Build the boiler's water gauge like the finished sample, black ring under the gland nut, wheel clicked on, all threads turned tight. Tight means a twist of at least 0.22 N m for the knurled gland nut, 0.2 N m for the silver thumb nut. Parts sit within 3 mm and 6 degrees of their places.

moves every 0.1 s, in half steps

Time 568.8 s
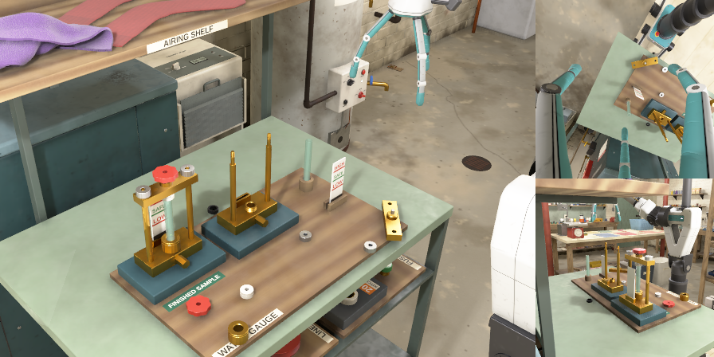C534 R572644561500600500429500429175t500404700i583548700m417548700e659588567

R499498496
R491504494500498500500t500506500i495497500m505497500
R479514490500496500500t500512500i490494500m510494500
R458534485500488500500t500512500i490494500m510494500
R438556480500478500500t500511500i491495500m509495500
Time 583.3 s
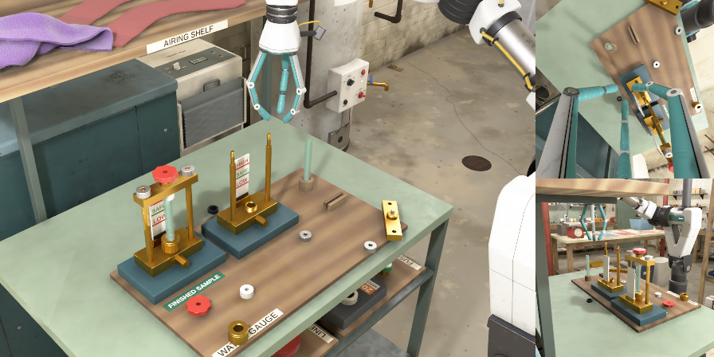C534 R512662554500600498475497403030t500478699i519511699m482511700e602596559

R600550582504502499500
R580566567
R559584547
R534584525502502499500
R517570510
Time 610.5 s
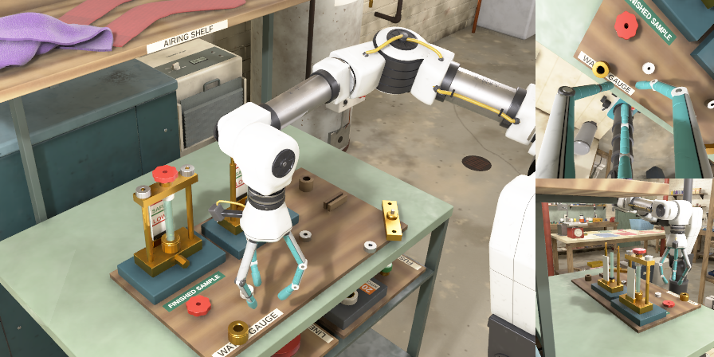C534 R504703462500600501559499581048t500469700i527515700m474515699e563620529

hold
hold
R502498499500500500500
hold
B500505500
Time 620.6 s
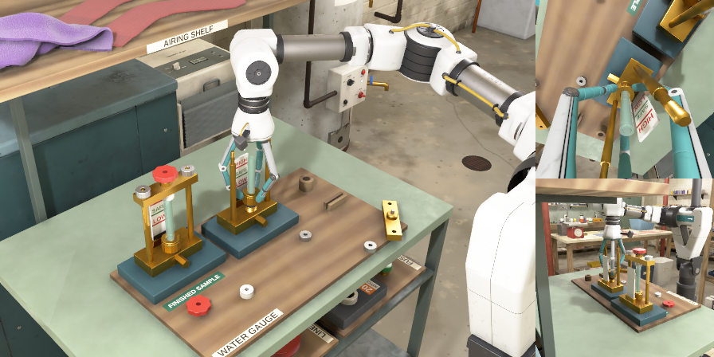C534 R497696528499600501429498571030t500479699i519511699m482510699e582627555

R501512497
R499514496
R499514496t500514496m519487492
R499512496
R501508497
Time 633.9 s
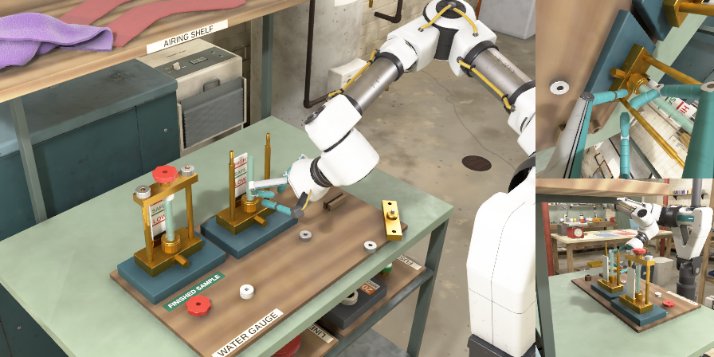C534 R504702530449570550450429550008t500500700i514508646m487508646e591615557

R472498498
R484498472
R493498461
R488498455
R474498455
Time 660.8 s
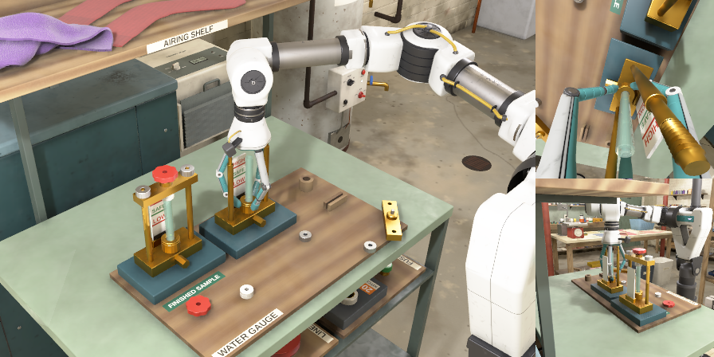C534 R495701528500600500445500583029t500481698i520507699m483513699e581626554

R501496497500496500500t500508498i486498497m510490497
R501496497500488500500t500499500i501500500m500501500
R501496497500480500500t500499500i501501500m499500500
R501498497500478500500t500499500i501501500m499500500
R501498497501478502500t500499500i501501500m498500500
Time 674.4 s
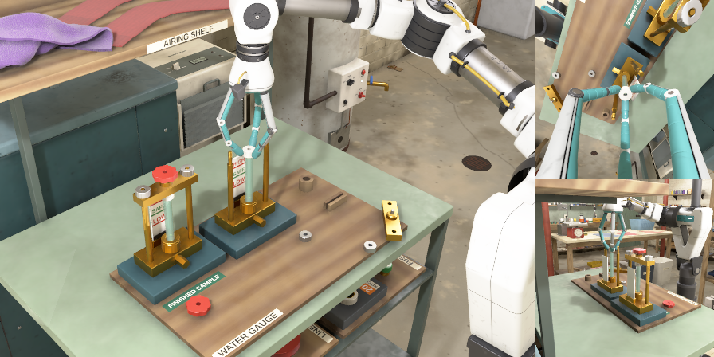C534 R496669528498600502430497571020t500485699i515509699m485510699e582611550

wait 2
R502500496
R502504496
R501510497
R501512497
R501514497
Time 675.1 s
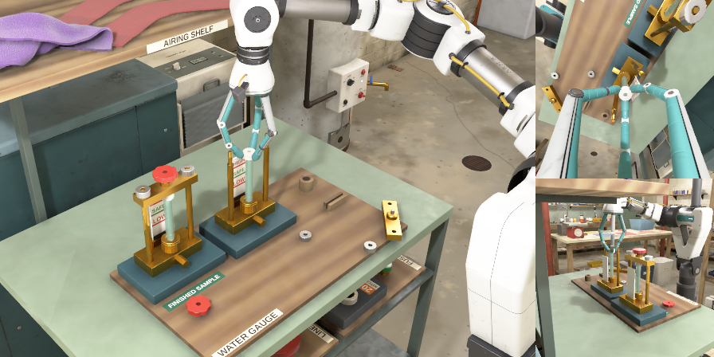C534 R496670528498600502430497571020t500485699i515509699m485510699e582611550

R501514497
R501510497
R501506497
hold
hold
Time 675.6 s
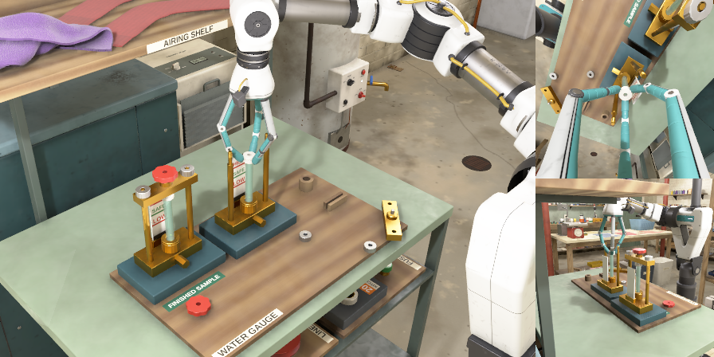C534 R496672528498600502430497571020t500485699i515509699m485510699e582613551

hold
Rt500506498i490495497m509495497
Rt500501499i498499499m502499499
Rt500499500i501500500m499500500
Rt500499500i501501500m499501500
Rt500498500i501501500m499501500
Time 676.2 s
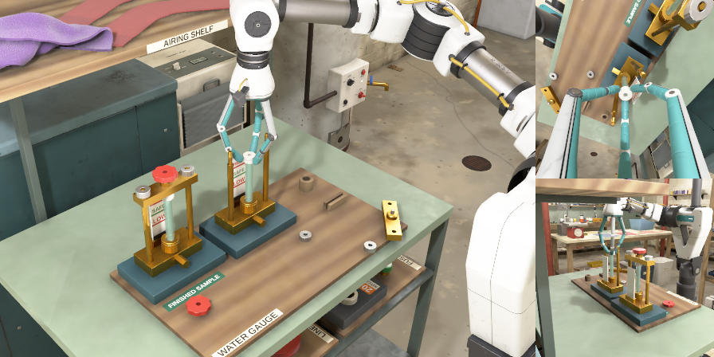C534 R496672528498600502430497571025t500483699i516510699m483511699e582613551

Rt500497500i502501500m498501500
Rt500493500i505502500m495503500
Rm496502500
Rm498500500
hold
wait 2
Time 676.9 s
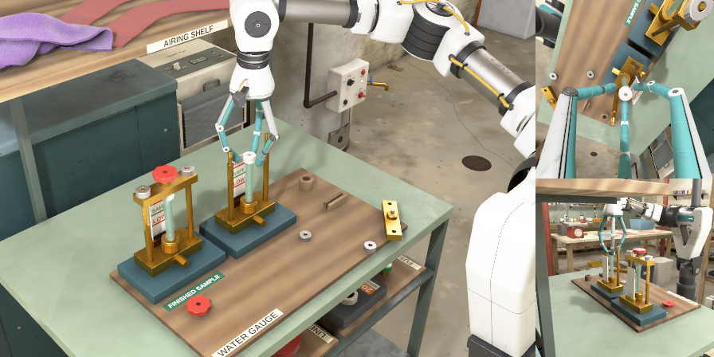C534 R496672528498600502430497571036t500476699i521513700m479512699e582613551

R499476496500504500500t500495500i504502500m497502500
R501454494497508499500t500490500i508505500m492505500
R506430491498520501500t500489500i509505500m490506500
R511422485498532501500
R522436475500538500500
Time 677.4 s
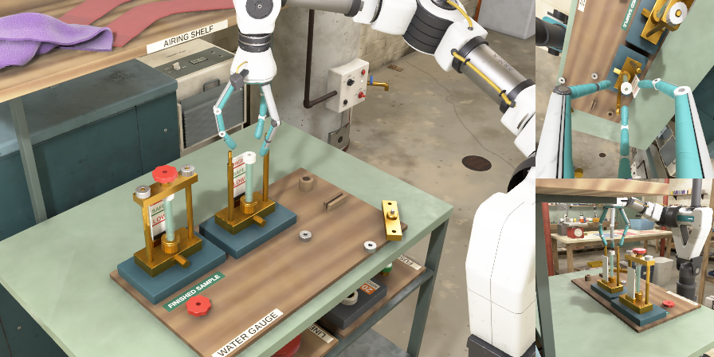C534 R497663527498600501438498579059t500464699i531518700m469518699e582609549

R535464469500542500500
R557500471499550498500
R581526481497562499500
R602546493497578499500e588508554
R616556503498592501500
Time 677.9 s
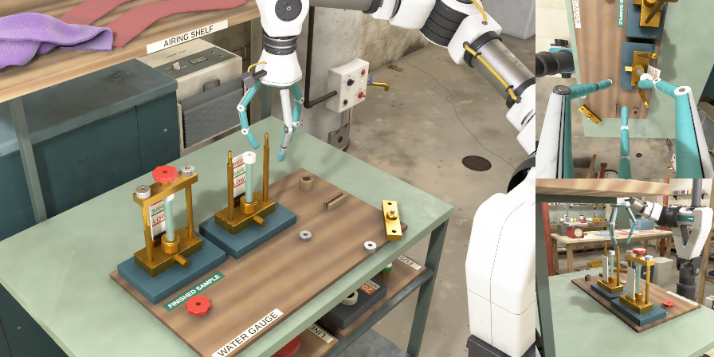C534 R510665524498600502474498597060t500464699i531518700m468518699e591607554

R625558509497602499500
R628560514497608499500
R628560517497612499500
R627560520497614499500
R626560521497614499500e625518534
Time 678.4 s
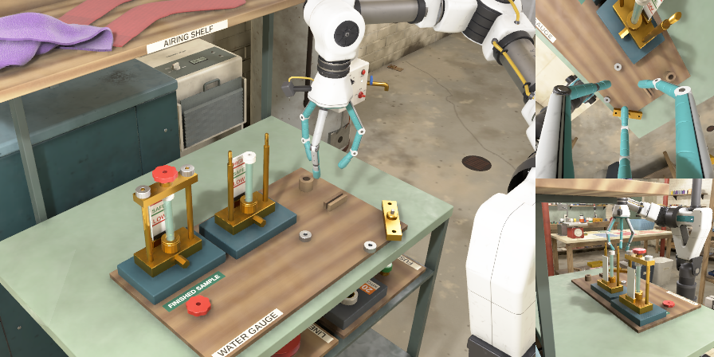C534 R535677527498600501546500589060t500464699i531518700m468518699e614610564

R626560521496612498500
R626562521496610498500
R624564522497606499500
R621568521499602498500
R618572521499594498500e625542502
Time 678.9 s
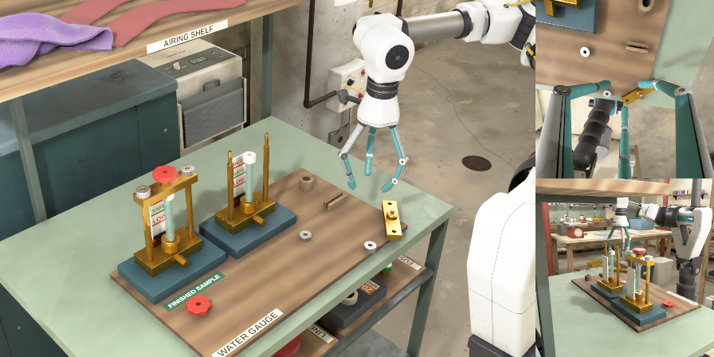C534 R560690532499600500594501535060t500464699i531518700m468518699e639615569

R606574517499582498500
R592574514499570498500
R564566509499550498500
R542556505501534497500
R520536501
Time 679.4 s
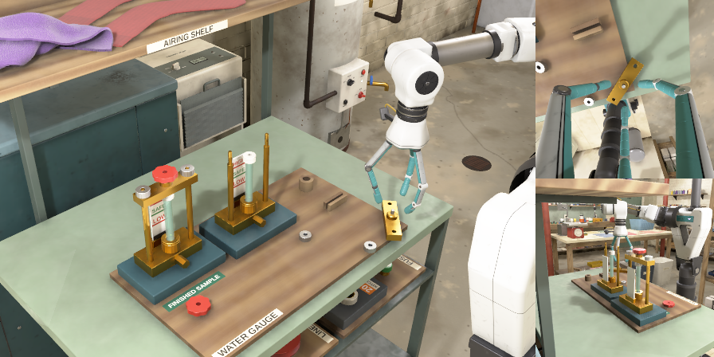C534 R575703535500600500600500496060t500464699i531518700m468518699e656623568

hold
hold
hold
hold
R499520496
R499542496
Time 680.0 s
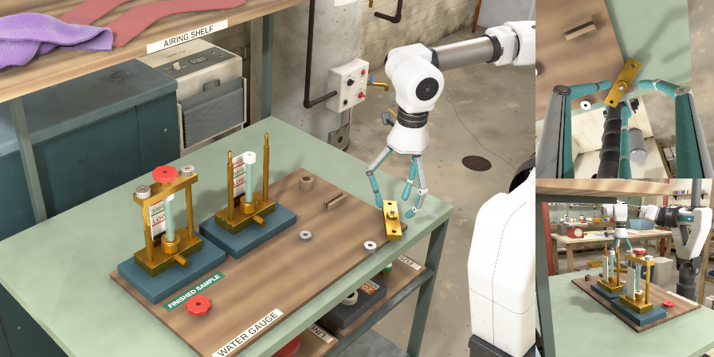C534 R576706535500600500600500494060t500464699i531518700m468518699e657624568

R499556496
R499554496
R501538497
R501522497e507506500
hold
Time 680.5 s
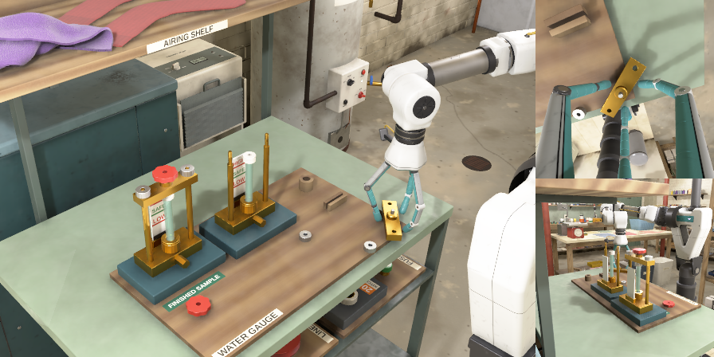C534 R576715535500600500600500494060t500464699i531518700m468518699e656628569

hold
hold
Rt500502500i498498500m502499500
Rt500508500i493496500m507496500
Rt500512500i489494500m510494500
Rt500512500i489494500m510494500
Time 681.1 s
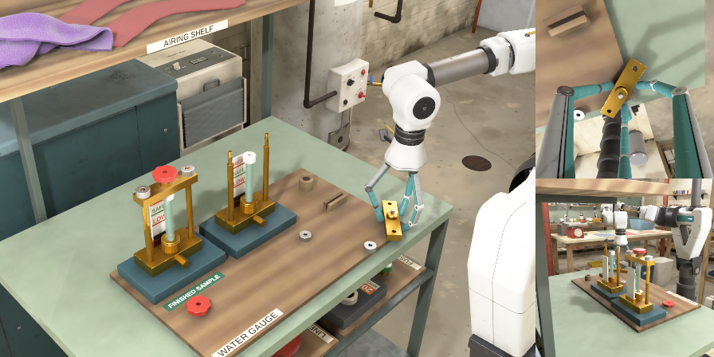C534 R576715535500600500600500494045t500471700i524514700m475515699e656627569

Rt500499500i489494500m510494500
Rt500502499i499498499m501499499
Rt500512497i492493496m508494497
Rt500522494i485488493m514489494
Rt500525492i479484490m521485491
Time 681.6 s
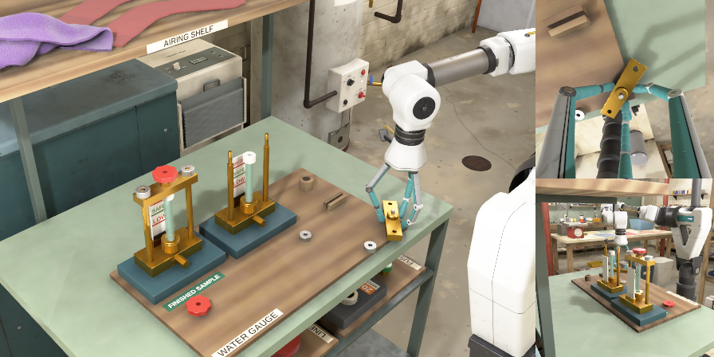C534 R576715535500600500600500494033t500473699i515513698m483513698e656627569

Ri483483492m517484493
Rt500522494i489482494m510483495
Ri491481494m507482495
Ri492480495m506481495
hold
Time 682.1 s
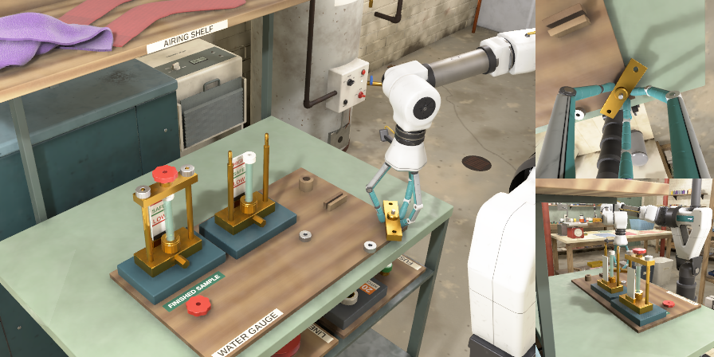C534 R576716535500600500600500494027t500473699i510512697m488511697e656627569

Rt500523493i494480495m506482495
hold
Ri496480495m505482495
hold
R498496497i497480495m504482496
hold
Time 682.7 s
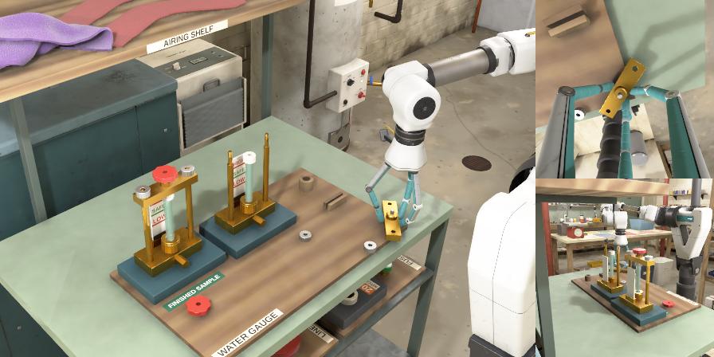C534 R576715535500600500600500494027t500471699i511510697m488510697e656627569

Ri498480495m502482496
hold
hold
R494476495500502500500
R483454492500506500500
R460428488500512500500
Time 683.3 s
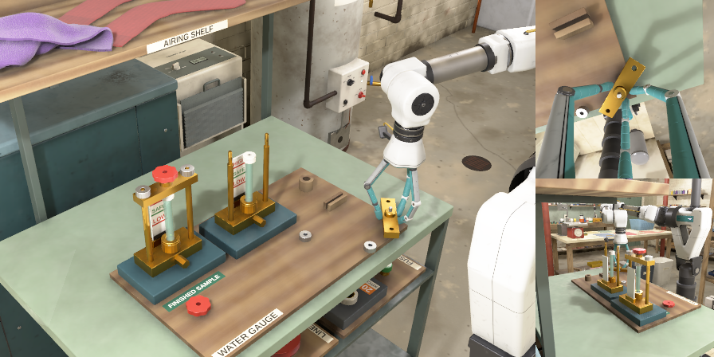C534 R575712535500600500600500492027t500470699i511509697m488509697e655626569

R435410484500516500500
R412400478500522500500e421448501
R397398473501526502500e405440495
R389400472501528502500e398438489
R384404472501530502500e394440483
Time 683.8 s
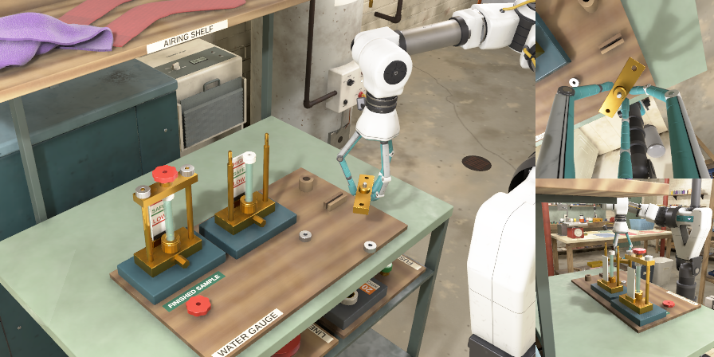C534 R557694531500600500597500477027t500470699i511509697m488509697e638616569

R382408472500532500500e393446478
R379412471501534502500t500527492i498482496m501483496e394448473
R380414470501536502500e395452467
R379414471501536502500e398452461
R379414471501536502500e399456455
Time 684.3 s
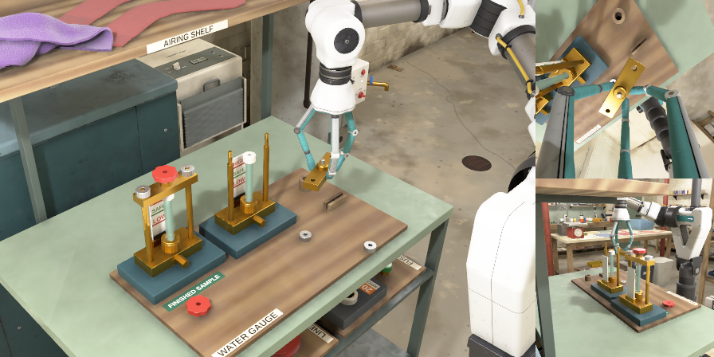C534 R533678527501600500589499455027t500470699i511509697m488509697e616605563

R378414474501534502500e400458450
R378414477501532502500e401462444
R379412479501532502500e404462437
R385416484501528502500
R392422491501526502500
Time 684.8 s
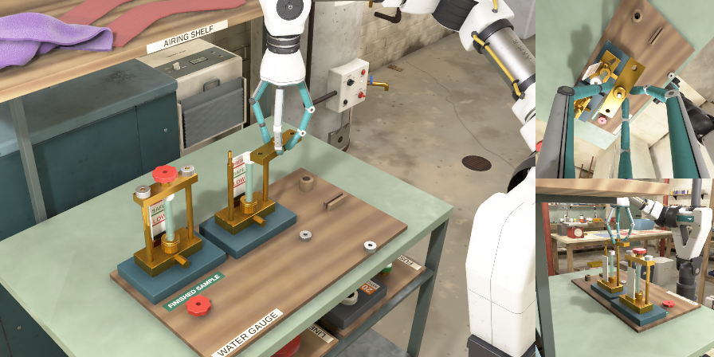C534 R509662523501600500577499436027t500470699i511509697m488509697e595597551

R413436504501520502500
R435454518501514502500
R459482521501510502500
R475504517
R488512508
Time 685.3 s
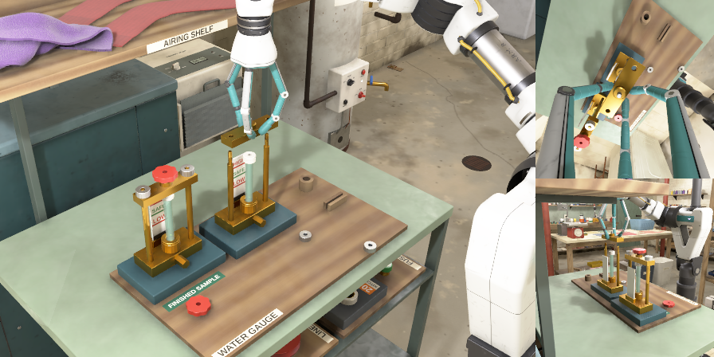C534 R497657526501600500571499430027t500470699i511509697m488509697e584596544

hold
hold
R501496497501500502500
hold
hold
R501494494501500502500
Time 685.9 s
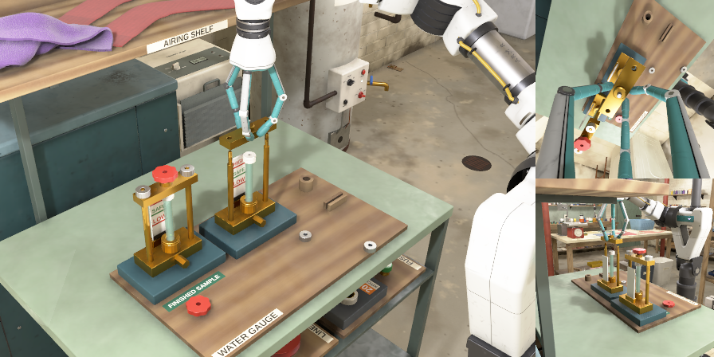C534 R497658527500600500571500430027t500470699i511509697m488509697e584597544

R500494493504500502500
R500496493
R501502494
R501506494501500502500
R501510497
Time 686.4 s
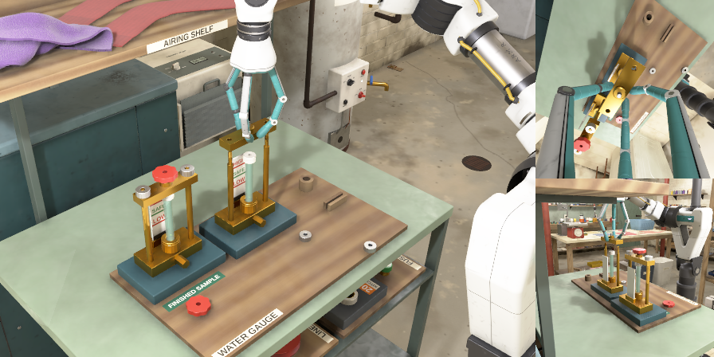C534 R497659527499600501571502430027t500470699i511509697m488509697e584597544

R501510497
R501510494
R501510494
R501510494
R501510497
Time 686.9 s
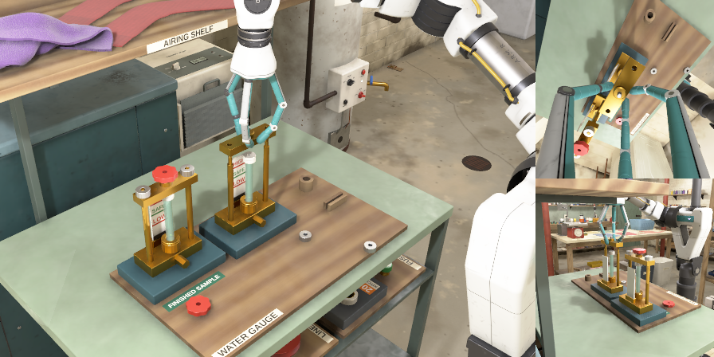C534 R497662527499600501571502430027t500470699i511509697m488509697e585598545

R501510497
R501510497
R499510496
R499510496
R499510496
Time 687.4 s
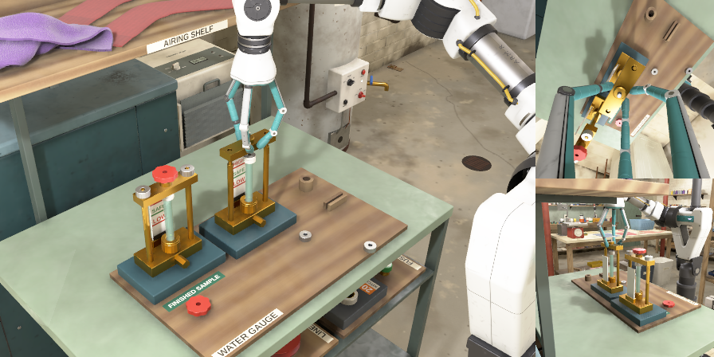C534 R497665527499600501571502430027t500470699i511509697m488509697e584599546

R501510497
R501512497
R501512497
R501508497
hold
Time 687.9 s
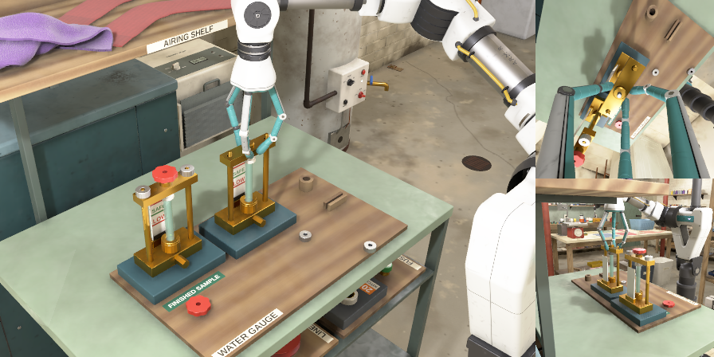C534 R497668527499600501571502430027t500470699i511509697m488509697e584601547

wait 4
R502496496
hold
hold
R501500497t500525492i495489497m504491498
Rt500511497i499493499m501494499
Rt500499500i500499500m500499500
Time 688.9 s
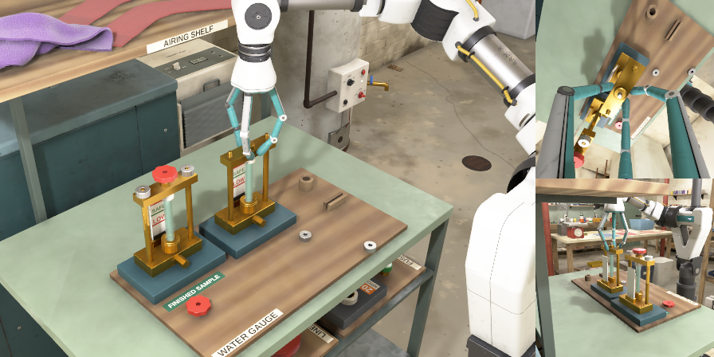C534 R497669527499600501571502430027t500471699i511510697m488510697e585601547

Ri502499500m499499500
Rt500499500i502500500m498500500
Rt500499500i503501500m497501500
Rt500497500i504501500m495501500
Rt500492500i516507501m485506501
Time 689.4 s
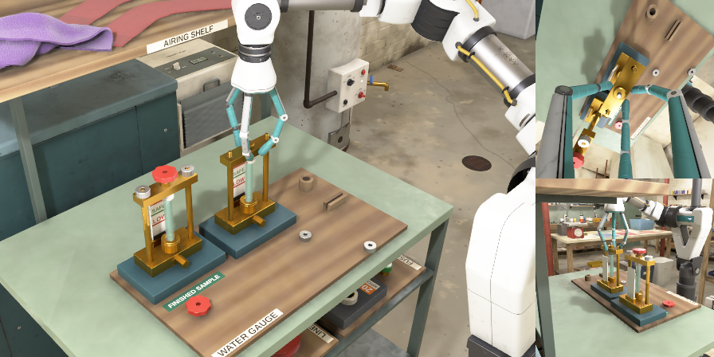C534 R497669527499600501571502430037t500465699i516512697m483511697e585601547

Rt500494500i515506502m487506502
Rt500499500m491504502
Rt500503500
Rt500504500m498500500
Rt500503500i501500500
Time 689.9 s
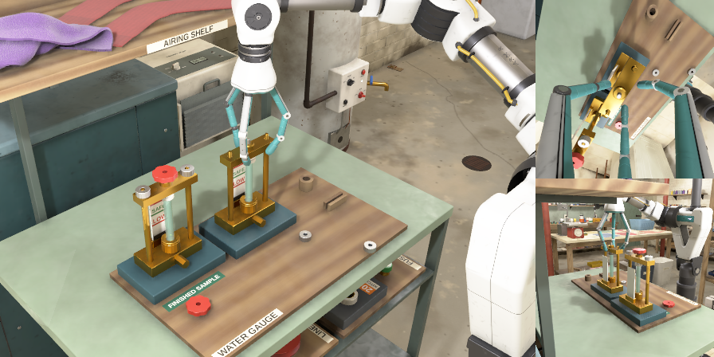C534 R497669527499600501571502430056t500465699i529517699m471517699e585601547

Rm499501500
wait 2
R501486497t500504500i497498500m503498500
R502474496500498500500t500509500i492495500m508495500
R507466500502494499500t500503499i496498499m504498499
R516462501502490499500t500508497i490494497m510494497
R527460501504486499500t500513496i485491495m515491495
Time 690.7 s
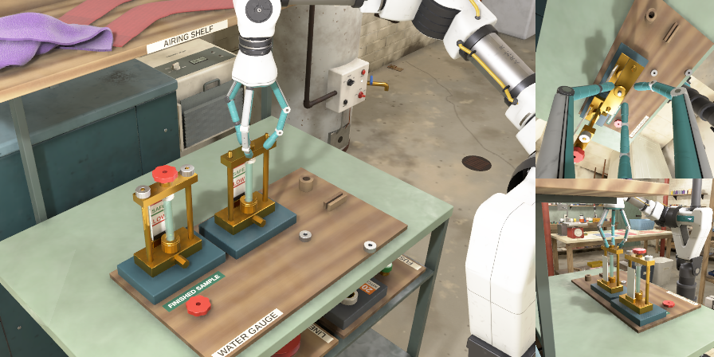C534 R498665527499600502573502432040t500472698i522513698m478513698e585599547

R535456498503484501500t500516497i482490495m518490495
R545460491503476501500t500511498i488493497m512493497
R550468485502466499500t500493504i512507505m488507505
R551488482499456498500t500489504m485509506
R544510480498448497500i512507504e533508523
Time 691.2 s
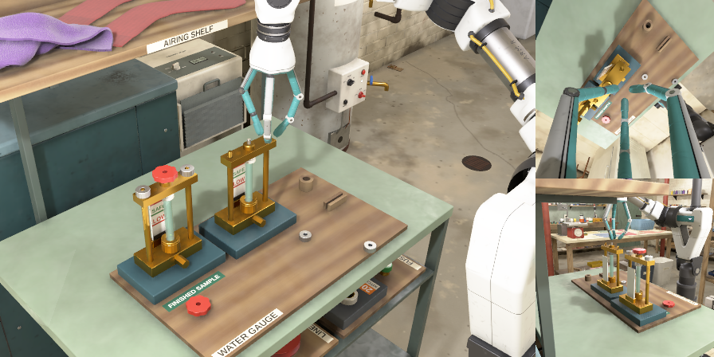C534 R506658526498600503584503446029t500478699i518510699m482510699e592596549

R539530478498444497500
R536542478499442498500t500497500i503502500m497502500
R536548478501442497500t500492500i507504500m493504500
R536554478501440497500t500501500i499500500m500499500
R537564480502436499500t500503500i497498500m503498500
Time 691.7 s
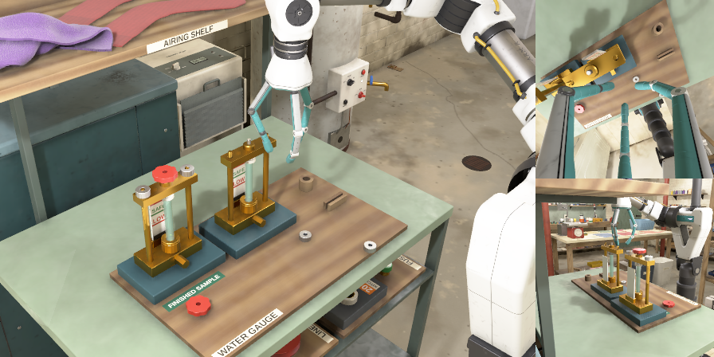C534 R514666523499600502598501482044t500471699i525514699m475514700e597600554

R537574480502430499500m504498500
R539586483502424499500
R540598487499420498500
R538610491499422498500e524564535
R535616498497426499500e525568534
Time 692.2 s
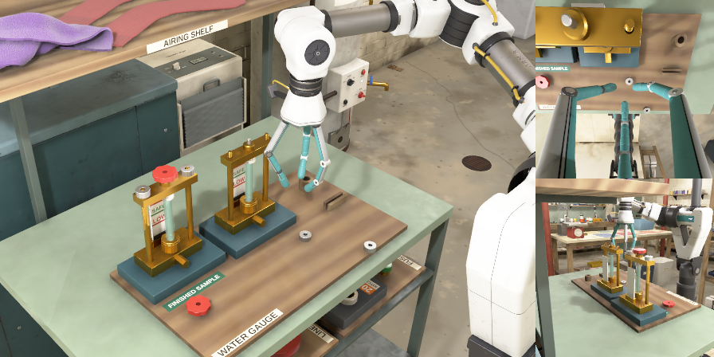C534 R521684520499600502595501532036t500475699i521512699m479512699e600610560

R527612501497436499500
R520604501499446498500
R512586499499458498500
R507570500501468497500
R504554499499476498500
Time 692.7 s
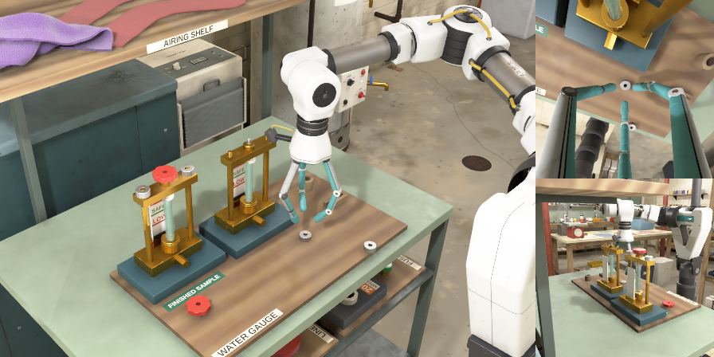C534 R525704520500600500577500564036t500475699i521512699m479512699e602621564

R503542498500482500500
R502528499500488500500
hold
hold
hold
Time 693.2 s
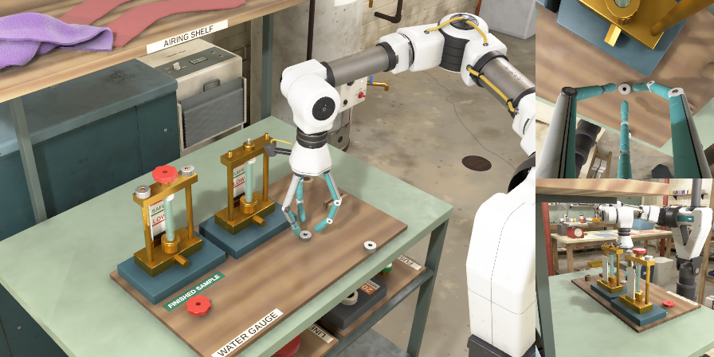C534 R526710521500600500571500570036t500475699i521512699m479512699e602625565

hold
R501512494
R501524494
R501532494
R501530497
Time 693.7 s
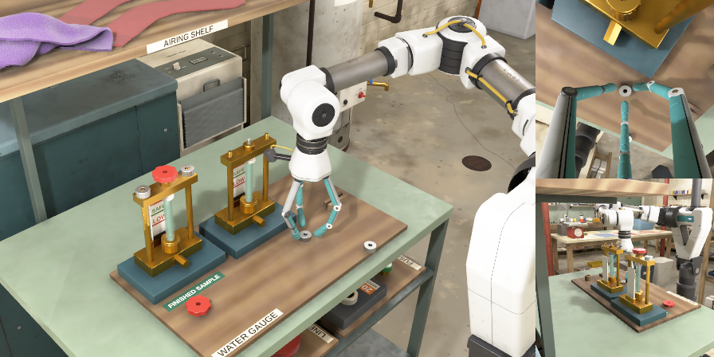C534 R526713520500600500571500570036t500475699i521512699m479512699e601626565

R501522497
R502514496
hold
R501502497
hold
Rt500505500i495498500m505497500
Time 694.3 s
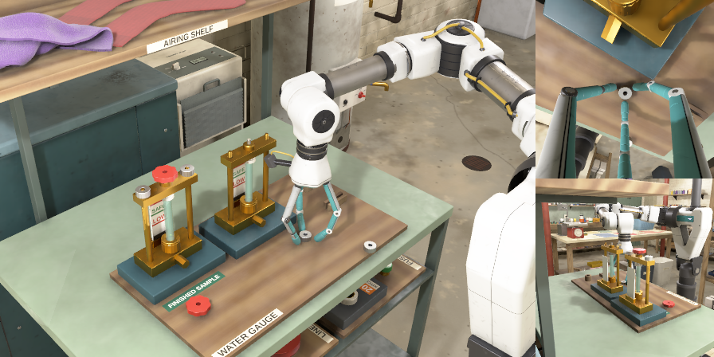C534 R526716520500600500571500570036t500475699i521512699m479512699e601628565

Rt500510500i491495500m510494500
Rt500511500i491495500
Rt500503499i495497498m505497498
Rt500507497i489493495m510494495
Rt500512495i483489492m517490492
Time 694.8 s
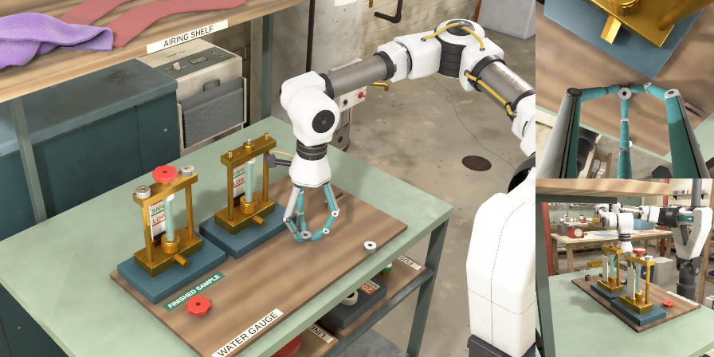C534 R526716520500600500571500570022t500482699i515509699m486508699e601628565

Ri484490494m516492494
Rm515492495
hold
Ri485489494
hold
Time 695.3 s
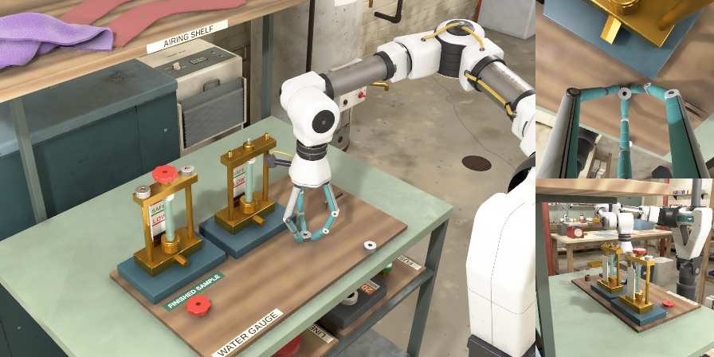C534 R526716520500600500571500570021t500483699i514509699m486508699e601628565

hold
R501476497500492500500
R501452497500480500500e506474498
R497416499500456500500
R496390501500432500500
R491370504500406500500
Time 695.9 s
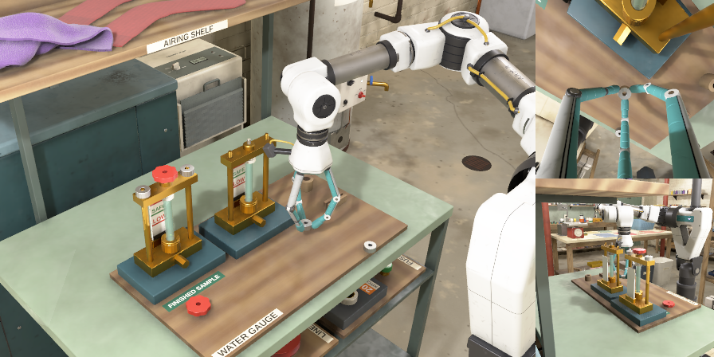C534 R526706521500600500557500582021t500483699i514509699m486508699e602623564

R486360507500386500500
R479356512502372499500
R471358518502364499500e489456483
R462362526500360500500e481456479
R453368534500360500500e471462476
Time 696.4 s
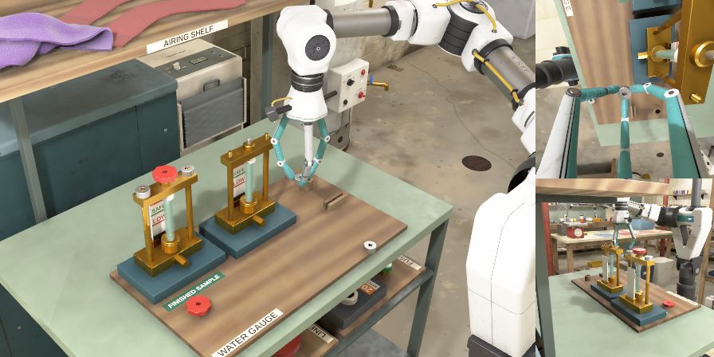C534 R521679524500600500477500597021t500483699i514509699m486508699e601614562

R440378543500366500500e459472472
R430392550500374500500e447474466
R428416551500394500500
R433442548501416502500i485488494m514491494
R452476535501442502500
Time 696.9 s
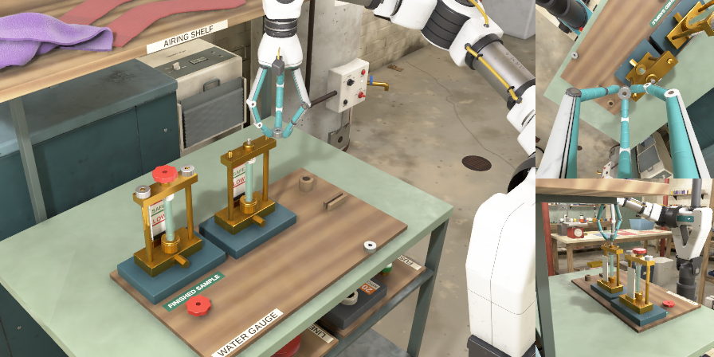C534 R508659534500600499414501551021t500483699i515509699m486508699e592609555

R469504521503462501500
R485516510
R492512503
hold
hold
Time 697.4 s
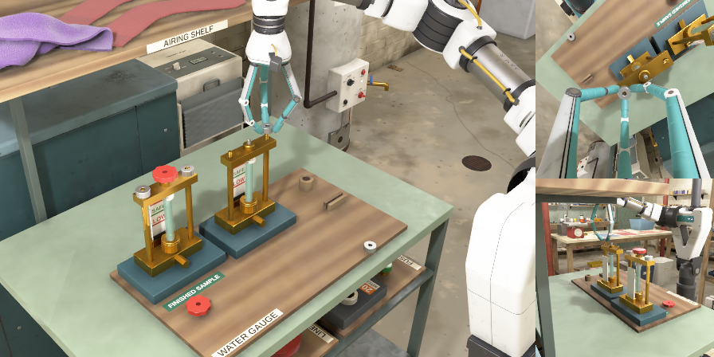C534 R504660537500600500407500536021t500483699i515508699m486508699e589610554

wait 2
R502498496498500501500
R502500496
R502504496
R501508497
R501512497
